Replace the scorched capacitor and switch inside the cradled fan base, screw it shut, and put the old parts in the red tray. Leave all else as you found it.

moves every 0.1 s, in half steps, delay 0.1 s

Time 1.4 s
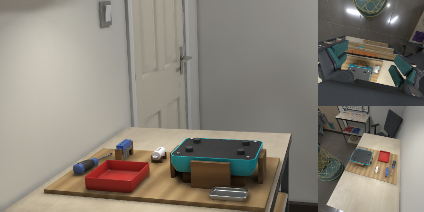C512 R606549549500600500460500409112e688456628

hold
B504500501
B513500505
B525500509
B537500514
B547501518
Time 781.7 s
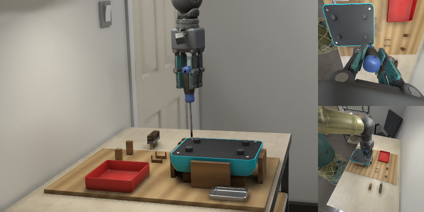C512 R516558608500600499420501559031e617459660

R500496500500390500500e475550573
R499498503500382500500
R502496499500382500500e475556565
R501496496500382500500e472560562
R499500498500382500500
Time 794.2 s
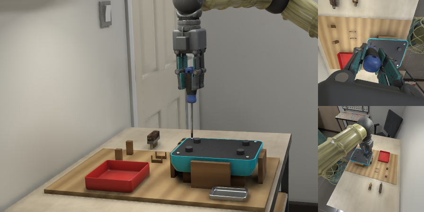C512 R517559609500600500579500438031e596504698

R499506496500610500500e515464482
R499506496502610499500e515462481
R499506496500608500500
R499506498500608500500e517456476
R497506499500610500500
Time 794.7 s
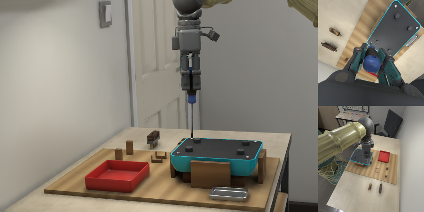C512 R517559608500600500489500401031e601493693

R497506499500612500500e517454469
R497506499502612499500
R497506499502612499500e521450460
R498506501502616499500e522452457
R498506501502618499500
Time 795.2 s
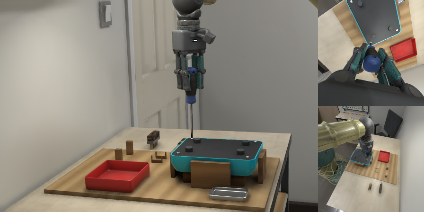C512 R517559608500600499409500459031e606480684

R498506501502620499500e523442442
R500506500502618499500e523446440
R501506502502604499500
R501506502502562499500e512470460
hold
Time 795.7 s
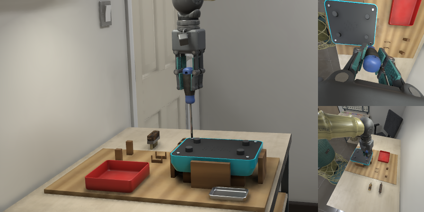C512 R516559608499600499417500556031e613466670

hold
R501492502
R500482500502492499500
R501482497502450499500e493518525
R499492498500406500500e480544555
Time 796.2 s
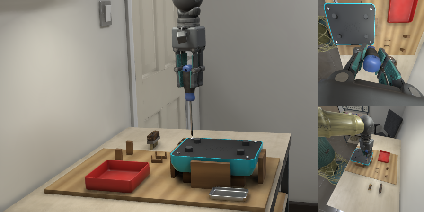C512 R516557608500600500415500553031e614465668

R499498503500386500500e474554563
R499498503500384500500e475556559
R501496497500386500500e476554550
R501498497500388500500e476552543
R500498500500388500500e477550539
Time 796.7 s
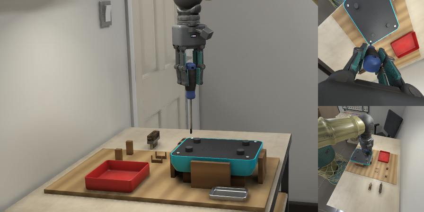C512 R516556608500600500408500461031e608478683

R498498501500388500500e476550535
R500498500500388500500
R501498497500392500500e479546526
R501498497500394500500
R498498501500392500500e480544521
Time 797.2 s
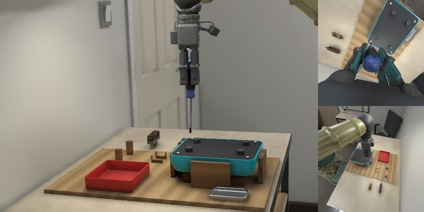C512 R516555608500600500498500400031e602491692

R500498500500392500500e480544521
R500500500503392501500e480542517
R500498500501394502500
R501496497500394500500e483538514
R502498499500392500500
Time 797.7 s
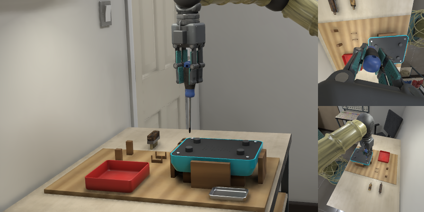C512 R516555608499600500578501437031e597502697

R500500500500392500500e480540511
R500498500500392500500
R499498498500392500500e481536506
R499498498501394502500
R500498500501394502500e485534505
